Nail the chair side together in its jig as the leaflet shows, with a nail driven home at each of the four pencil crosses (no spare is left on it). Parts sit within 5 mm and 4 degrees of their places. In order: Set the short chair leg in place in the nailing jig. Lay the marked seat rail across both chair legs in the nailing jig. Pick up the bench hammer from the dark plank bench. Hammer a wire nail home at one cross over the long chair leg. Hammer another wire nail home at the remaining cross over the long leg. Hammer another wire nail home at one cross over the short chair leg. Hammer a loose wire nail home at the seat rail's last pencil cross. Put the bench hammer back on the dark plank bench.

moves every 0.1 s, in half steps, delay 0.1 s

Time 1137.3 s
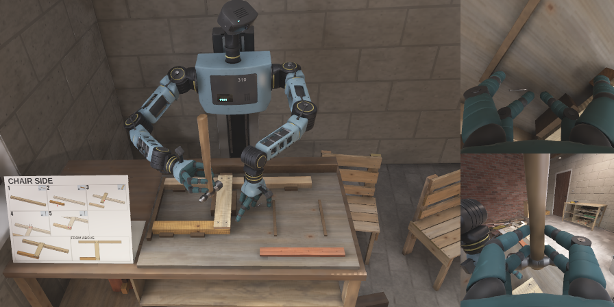C538 R465714481577499436436499423016t519484630i519516631m481517630r481483630e389724585 L501763498497600493419494442112t519588618i519441631m481488631r481513631e553706560

Li500484493
Li500487494
Li500490496r500497500
Li500493497
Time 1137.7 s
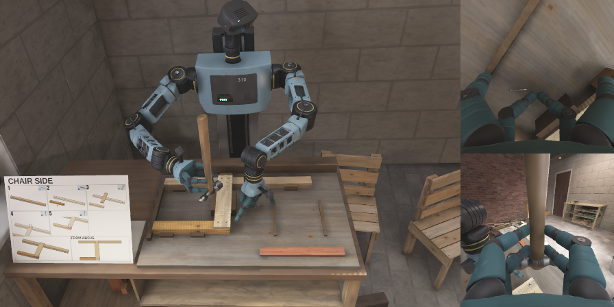C538 R465714481577499436436499423016t519484630i519516631m481517630r481483630e389724585 L501763498497600493419494442112t519591616i519424624m481493630r481508630e553706560

Li500494497
Li500494496
Li500494496
Li500495497
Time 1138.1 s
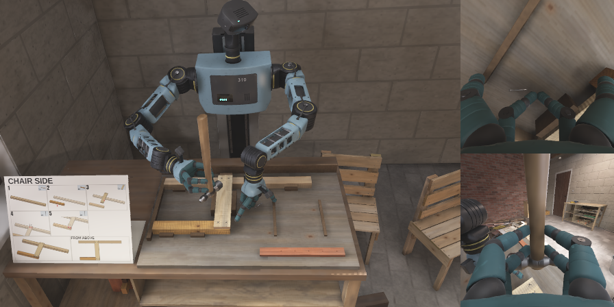C538 R465714481577499436436499423016t519484630i519516631m481517630r481483630e389724585 L501763498497600493419494442112t519591616i519416621m481493630r481507630e553706560

hold
Li500497498
Li500496498
Li500496498
Li500497498
hold
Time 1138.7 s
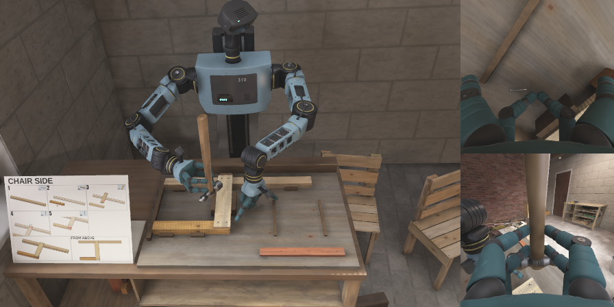C538 R465714481577499436436499423016t519484630i519516631m481517630r481483630e389724585 L501763498497600493419494442112t519591616i519409617m481493630r481507630e553706560

L502500504
L503502503i500499499
L505506504502500501500i500499499
L506510505
Ri501463477m501464478r501537476 L506508505i500499499
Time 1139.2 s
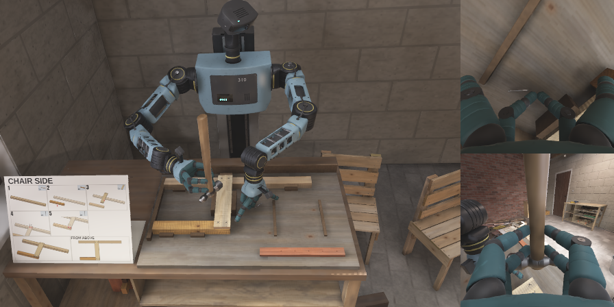C538 R465714481577499436436499423016t519484630i519516631m481517630r481483630e389724585 L501763498497600493419494442112t519591616i519408615m481493630r481507630e553706560

L505506504
hold
hold
hold
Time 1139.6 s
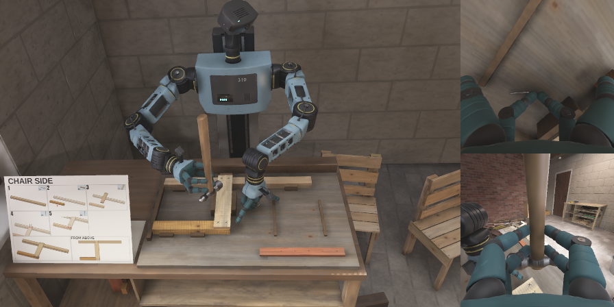C538 R465714481577499436436499423016t519484630i519516631m481517630r481483630e389724585 L502765498497600494419494442112t519591616i519407614m481493630r481507630e554707560

L502500504
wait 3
L500500503
hold
hold
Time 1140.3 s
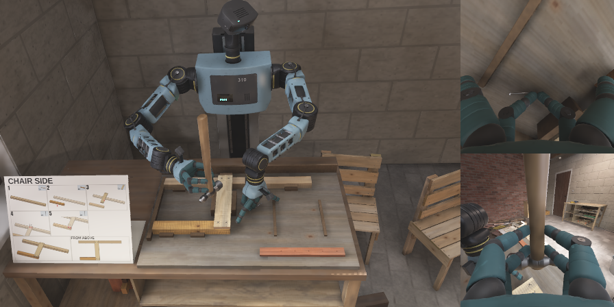C538 R465714481577499436436499423016t519484630i519516631m481517630r481483630e389724585 L502765498497600494419494442112t519591616i519407614m481493630r481507630e554707560

hold
L502500504
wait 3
L506500505
L509500508499498502500
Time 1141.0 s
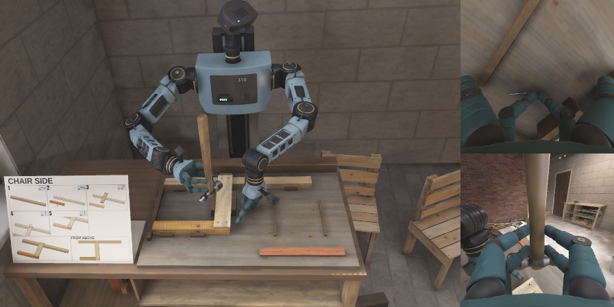C538 R465714481577499436436499423016t519484630i519516631m481517630r481483630e389724585 L502766498497600494419494442112t519591616i519407614m481493630r481507630e554708561

L511500509m500501500
L512500510m500501500
L514500512m500502500
L514500512
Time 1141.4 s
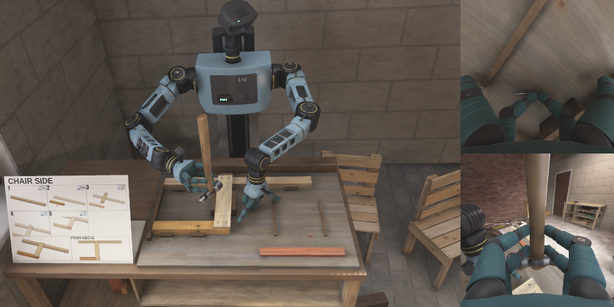C538 R465714481577499436436499423016t519484630i519516631m481517630r481483630e389724585 L503766500496600493419493441112t519591616i519407614m481494630r481507631e557708561

L514500512
L514500512m500500501
L514500512
L514500512m500498500
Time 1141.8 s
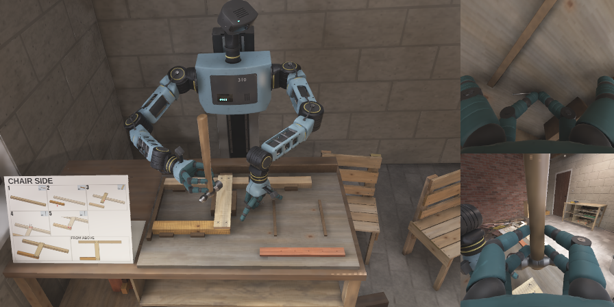C538 R465714481577499436436499423016t519484630i519516631m481517630r481483630e389724585 L506766501496600493420493441112t519591616i519407614m481495630r481508631e560708561

L514500512m500497500
L514500512m500495500
L514500512
L514498512m500496501
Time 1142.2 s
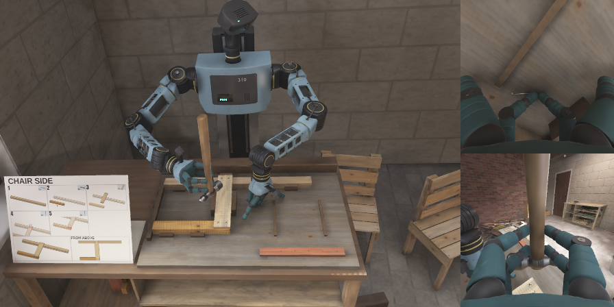C538 R465714481577499436436499423016t519484630i519516631m481517630r481483630e389724585 L508766503496600493419493441112t519591616i519407614m481493630r481508631e563708562

L514498512m500498502
L512498510m500500502
L512500510m500503502
L514500512m500503501
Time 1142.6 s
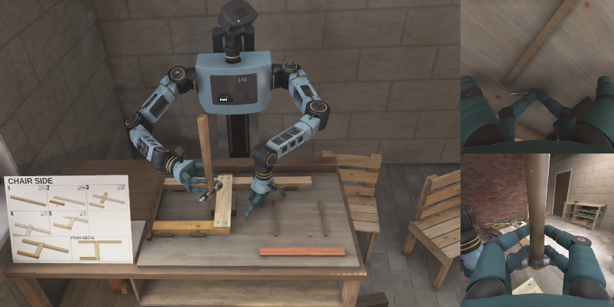C538 R465714481577499436436499423016t519484630i519516631m481517630r481483630e389724585 L510766504496600493420493441112t519591616i519407614m481493630r481507630e566708563

L514500512m500502501
L514500512
L512500510m500498499
L511500509m500495499
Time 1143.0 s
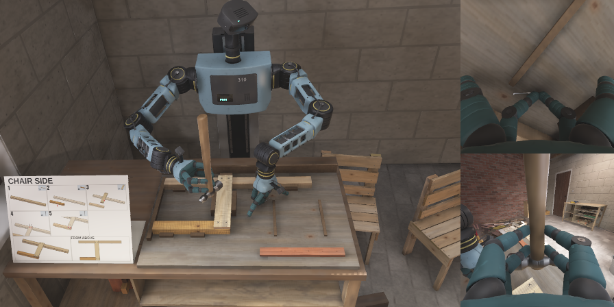C538 R465714481577499436436499423016t519484630i519516631m481517630r481483630e389724585 L512766506496600493419493441112t519591616i519407614m481496631r481509631e569708564

Lm500494499
L505500504m500494499
hold
Lm500498501
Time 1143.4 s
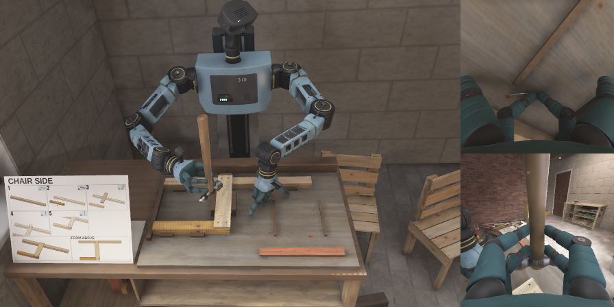C538 R465714481577499436436499423016t519484630i519516631m481517630r481483630e389724585 L513766507496600494420493441112t519591616i519407614m481491629r481507630e570709564

Lm500502502
Lm500506501
L503500505500500500500m500506501
L508500507m500506501
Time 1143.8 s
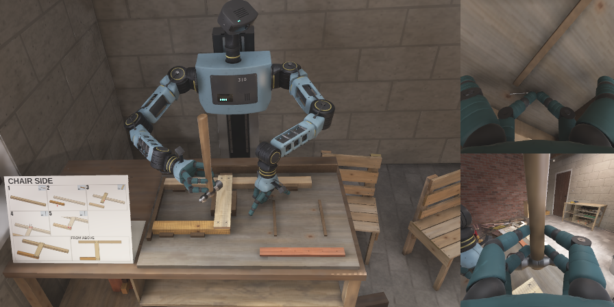C538 R465714481577499436436498423016t519484630i519516631m481517630r481483630e389724585 L513766507496600494419493441112t519591616i519407614m481493631r481507630e571708564

L511500509m500507500
L512500510m500505499
L514500512m500502498
L515500513500502500500m500498499
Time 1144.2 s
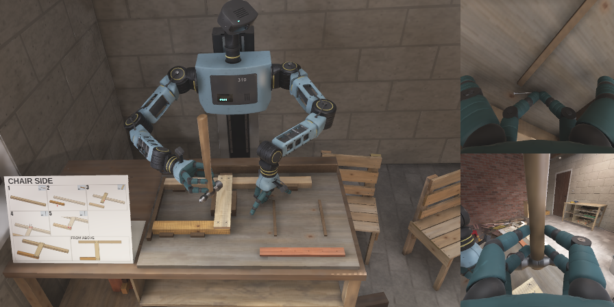C538 R465714481577499436436499423016t519484630i519516631m481517630r481483630e389724585 L515766508496600494420493441112t519591616i519407614m481497631r481510631e573709565

L514500512500510500500m500497499
L512500513500520500500
L512500513500528500500
L514498512500532500500m500499500
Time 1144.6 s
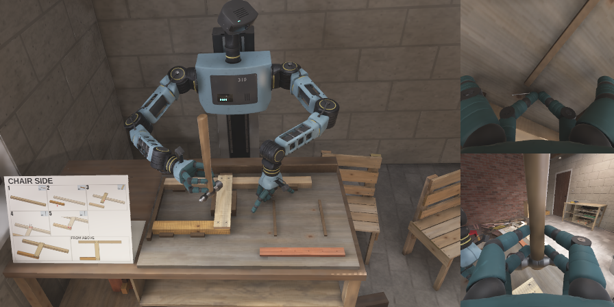C538 R465714481577499436436499423016t519484630i519516631m481517630r481483630e389724585 L517766510495600494414493449112t519591616i519407614m481494630r481508631e576709566

L514498512500532500500m500499500
L515498510500532500500
L515500510500532500500
L515500510500532500500
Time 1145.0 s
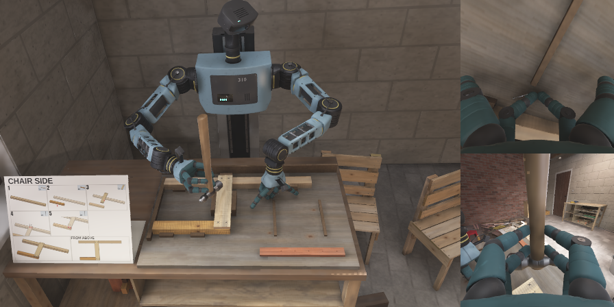C538 R465714481577499436436499423016t519484630i519516631m481517630r481483630e389724585 L520766511494600495406493468112t519591616i519407614m481493630r481508631e579708567

L515498510500532500500
L515498507500532500500m500501500
L516498506500532500500
L516500506500532500500m500501500
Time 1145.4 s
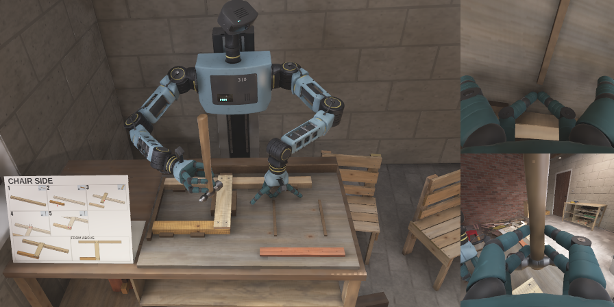C538 R465714481577499436436499423016t519484630i519516631m481517630r481483630e389724585 L522766512494600496401493485112t519591616i519407614m481493630r481508631e580708568

L516500506500528500500
L516498506500524500500
L517498504
L516498503
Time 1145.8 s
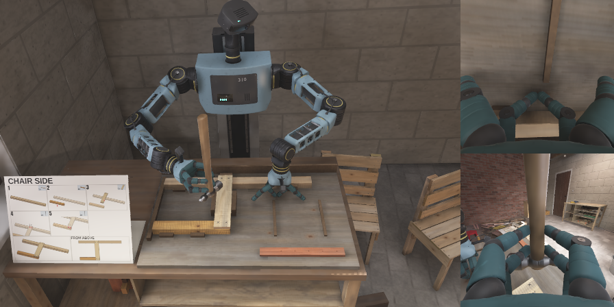C538 R465714481577499436436499423016t519484630i519516631m481517630r481483630e389724585 L525766513493600498400493502112t519591616i519407614m481494630r481508631e583708569

L514500502
L513500500
L509500502
hold
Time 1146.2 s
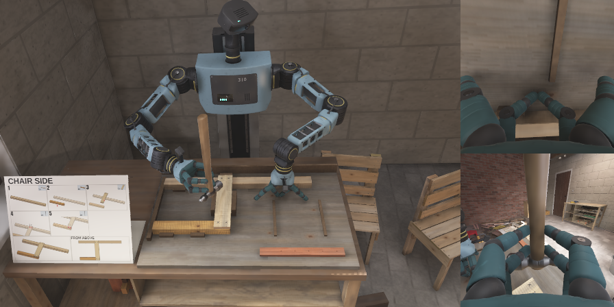C538 R465714481577499436436499423016t519484630i519516631m481517630r481483630e389724585 L527766513493600498400493503112t519591616i519407614m481494630r481508631e584708570

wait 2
Lm500499501
hold
L500498503
L500496503
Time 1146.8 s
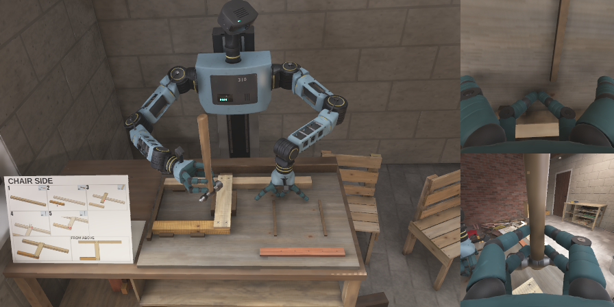C538 R465714481577499436436499423016t519484630i519516631m481517630r481483630e389724585 L527766513493600498400493503112t519591616i519407614m481494630r481508631e584708570

L500494503
L500490503
L500488503
L501482508500500497500m500501499
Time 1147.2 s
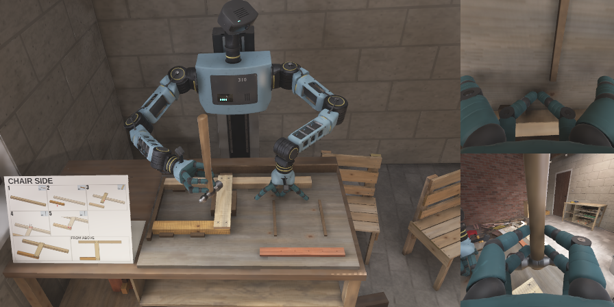C538 R465714481577499436436499423016t519484630i519516631m481517630r481483630e389724585 L527765513493600498400493503112t519591616i519407614m481493631r481507631e584708570

L500478513500500494500
L500474516499500492500
L498474517499502492500
L500476516499502492500
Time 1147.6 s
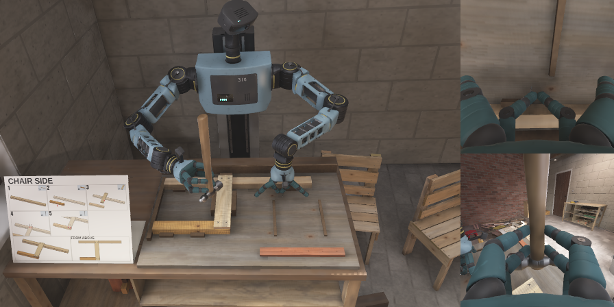C538 R465714481577499436436499423016t519484630i519516631m481517630r481483630e389724585 L527762514496600497400496503112t519591616i519407614m481493630r481507631e584706570

L500480513500500494500
L499488510
L499494507
hold
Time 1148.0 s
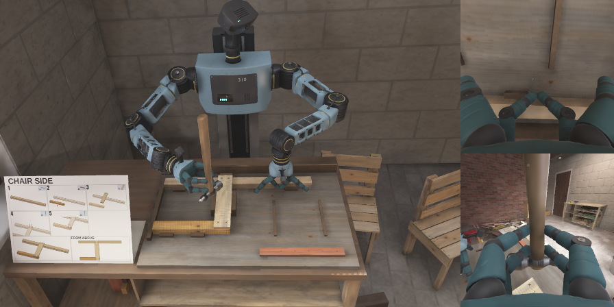C538 R465714481577499436436499423016t519484630i519516631m481517630r481483630e389724585 L527758516500600497400500503112t519591616i519407614m481493630r481507631e584705570

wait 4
L499498502
hold
hold
hold
Lm500491500r500508500
hold
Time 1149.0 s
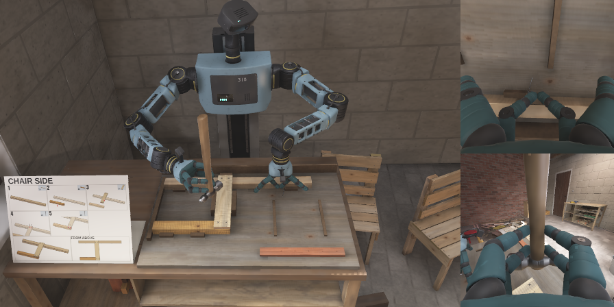C538 R465714481577499436436499423016t519484630i519516631m481517630r481483630e389724585 L527758516500600497400500503112t519591616i519407614m481493630r481507631e584705570

Lm500491501r500516504
Lm500489501r500516503
Lm500489501r500516503
Lm500489501r500516502
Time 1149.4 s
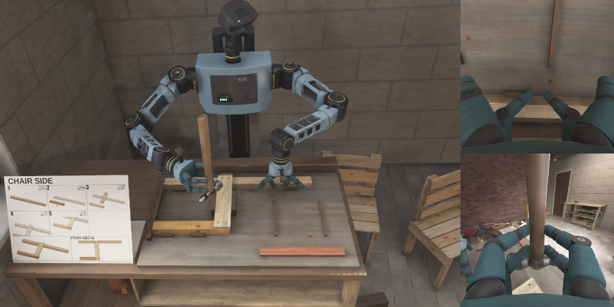C538 R465714481577499436436499423016t519484630i519516631m481517630r481483630e389724585 L527758516500600497400500503112t519591616i519407614m481483631r481521633e584705570

Lm500489500r500516500
Lm500489500r500516500
Ri501463477m501464478r501538476 Lm500490500r500517499
Lr500516498
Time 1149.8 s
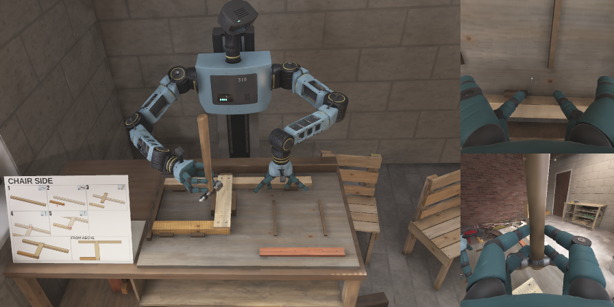C538 R465714481577499436436499423016t519484630i519516631m481517630r481483630e389724585 L527758516500600497400500503112t519591616i519407614m481470632r481539634e584705570

Lr500516497
Lr500516496
Lm500499499r500516495
Lr500516494
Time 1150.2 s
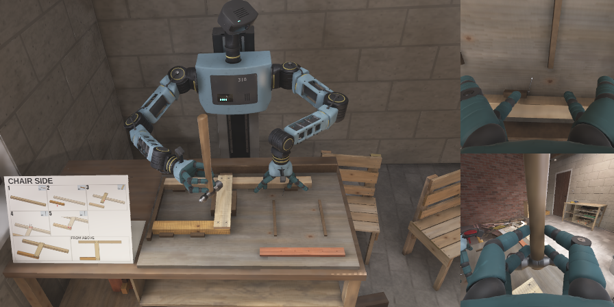C538 R465714481577499436436499423016t519484630i519516631m481517630r481483630e389724585 L527758516500600497400500503112t519591616i519407614m481464632r481557632e584705570

Lr500516493
Lr500513494
Lr500510495
Lr500508496
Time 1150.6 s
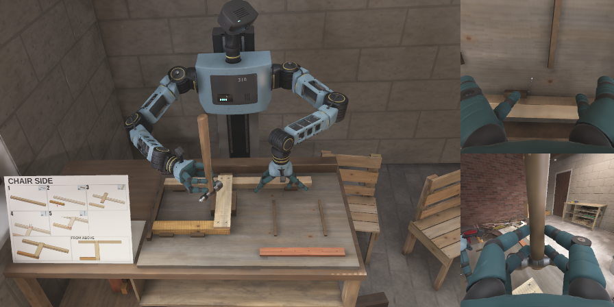C538 R465714481577499436436499423016t519484630i519516631m481517630r481483630e389724585 L527758516500600497400500503112t519591616i519407614m481463631r481575625e584705570

Lr500506497
Lr500505497
Lr500505497
Lr500505497
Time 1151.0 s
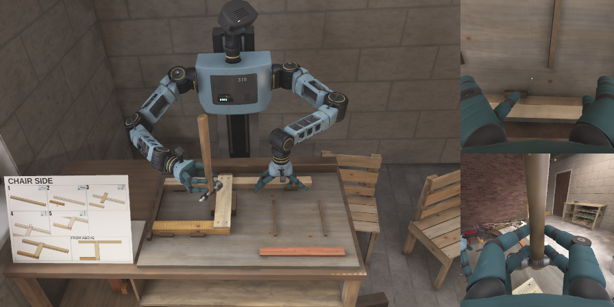C538 R465714481577499436436499423016t519484630i519516631m481517630r481483630e389724585 L527758516500600497400500503112t519591616i519407614m481463631r481583621e584705570

hold
Lr500504497
Lr500504497
hold
Lr500503498
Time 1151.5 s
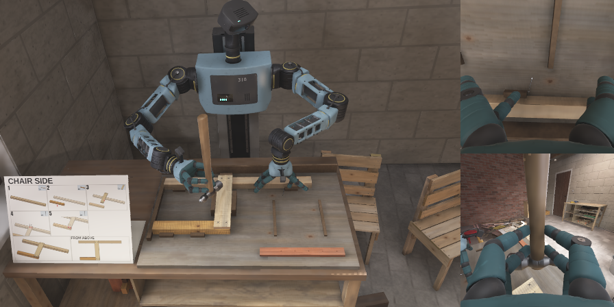C538 R465714481577499436436499423016t519484630i519516631m481517630r481483630e389724585 L527758516500600497400500503112t519591616i519407614m481463631r481591616e584705570

hold
L500500503500502500500
L495502503500506500500
L487506502498512499500
L479508503498518499500
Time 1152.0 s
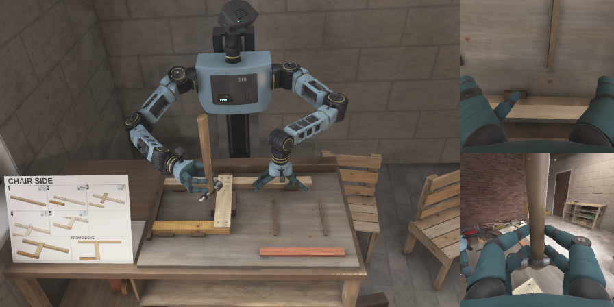C538 R465714481577499436436499423016t519484630i519516631m481517630r481483630e389724585 L526759516500600497400500505112t519591616i519407614m481463631r481592615e584705570

L476510503498522499500
L478512505499522502500
L480512504499518502500
L488512505500514500500
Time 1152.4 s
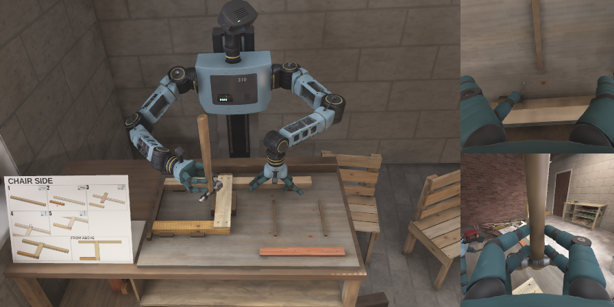C538 R465714481577499436436499423016t519484630i519516631m481517630r481483630e389724585 L522761517499600497402500519112t519591616i519407614m481463631r481592615e581706568

L490510505500510500500
L495510506500508500500
L496508505499506502500
Ri501463477m501464478r501538476 L499508504499506502500
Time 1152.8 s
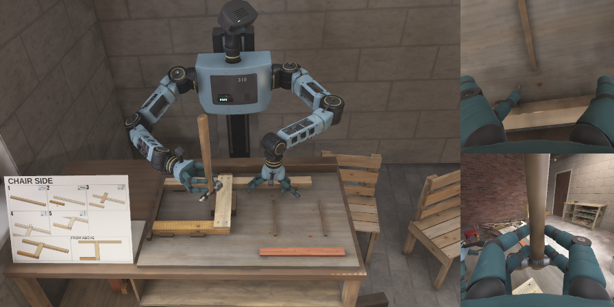C538 R465714481577499436436499423016t519484630i519516631m481517630r481483630e389724585 L521763517499600497403500525112t519591616i519407614m481463631r481592615e580707568

Ri501463477m501464478r501538476 L499508504
Ri501463477m501464478r501538476
Ri501463477m501464478r501538476 L499502504500502500500
Ri501463477m501464478r501538476 L500498503
